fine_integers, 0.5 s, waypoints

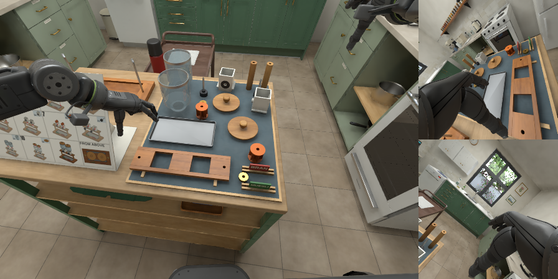R 571 -330 384, 49 -9 -87, 85 -15 50, 81, tips 13 -10 103, 18 89 104, 3 90 105, -11 90 102, -24 88 86. L 482 178 175, 0 -5 -100, -50 86 -4, 81, tips 13 11 103, 20 -89 104, 5 -90 105, -8 -33 56, -18 -33 50. Base. Head -2 52. Camera 128 -3 561, 61 -2 -79, -4 -100 0
57080,-32954,38422,20701,17398,4636,8060,1254,-1037,10329,1775,8902,10426,330,8964,10527,-1055,8993,10217,-2368,8786,8575,48245,17753,17493,8098,-30213,739,8060,1267,1062,10321,1988,-8890,10431,526,-8950,10525,-848,-3336,5557,-1810,-3298,5007,0,0,0,-352,9110

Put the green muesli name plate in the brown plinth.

57063,-32966,38420,20704,17399,4628,8060,1252,-1034,10329,1776,8898,10428,330,8961,10529,-1056,8989,10218,-2368,8783,8577,48216,17809,17505,8098,-30209,737,8060,1262,1034,10330,1995,-8896,10429,533,-8952,10525,-853,-3329,5556,-1718,-3233,5053,-663,4322,-2579,-353,9110
